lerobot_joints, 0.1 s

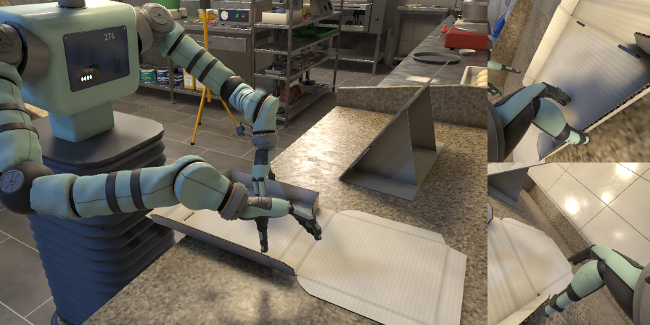R joints 47 30 -31 75 48 -43 20, 669 -130 84, 37 18 -91, 82 39 41, 81, tips 13 -10 103, 18 85 105, 4 89 105. L joints 48 28 -41 89 75 -90 -9, 520 86 26, 21 30 -93, -20 94 26, 65, tips 13 -1 105, 17 -77 106, 3 -79 105. Torso joints 260. Base. Camera 876 -640 516, -45 77 -45, 86 50 -1
{"right_j1.pos": 47.4, "right_j2.pos": 29.9, "right_j3.pos": -30.8, "right_j4.pos": 74.6, "right_j5.pos": 48.5, "right_j6.pos": -42.6, "right_j7.pos": 20.1, "right_grip.pos": 100, "right_thumb_x.pos": 13.1, "right_thumb_y.pos": -10.2, "right_thumb_z.pos": 103.4, "right_index_x.pos": 17.9, "right_index_y.pos": 85.4, "right_index_z.pos": 105.4, "right_middle_x.pos": 3.8, "right_middle_y.pos": 89.2, "right_middle_z.pos": 105.1, "left_j1.pos": 48.4, "left_j2.pos": 27.8, "left_j3.pos": -41.0, "left_j4.pos": 88.6, "left_j5.pos": 74.7, "left_j6.pos": -89.8, "left_j7.pos": -8.7, "left_grip.pos": 80, "left_thumb_x.pos": 12.9, "left_thumb_y.pos": -0.8, "left_thumb_z.pos": 104.5, "left_index_x.pos": 17.4, "left_index_y.pos": -77.3, "left_index_z.pos": 105.8, "left_middle_x.pos": 3.3, "left_middle_y.pos": -78.8, "left_middle_z.pos": 105.3, "t1.pos": 260.4, "forward.pos": 0.0, "left.pos": 0.0, "turn_left.pos": 0.0}

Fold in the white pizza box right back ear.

{"right_j1.pos": 49.8, "right_j2.pos": 25.0, "right_j3.pos": -28.3, "right_j4.pos": 64.9, "right_j5.pos": 38.9, "right_j6.pos": -38.1, "right_j7.pos": 23.0, "right_grip.pos": 100, "right_thumb_x.pos": 13.0, "right_thumb_y.pos": -10.3, "right_thumb_z.pos": 103.6, "right_index_x.pos": 18.2, "right_index_y.pos": 88.2, "right_index_z.pos": 104.7, "right_middle_x.pos": 3.7, "right_middle_y.pos": 89.2, "right_middle_z.pos": 105.0, "left_j1.pos": 48.5, "left_j2.pos": 27.0, "left_j3.pos": -41.9, "left_j4.pos": 87.0, "left_j5.pos": 73.7, "left_j6.pos": -89.7, "left_j7.pos": -8.9, "left_grip.pos": 79, "left_thumb_x.pos": 14.6, "left_thumb_y.pos": -9.4, "left_thumb_z.pos": 105.3, "left_index_x.pos": 22.4, "left_index_y.pos": -93.3, "left_index_z.pos": 101.8, "left_middle_x.pos": 3.3, "left_middle_y.pos": -79.4, "left_middle_z.pos": 105.3, "t1.pos": 259.6, "forward.pos": 0.0, "left.pos": -0.2, "turn_left.pos": 0.0}
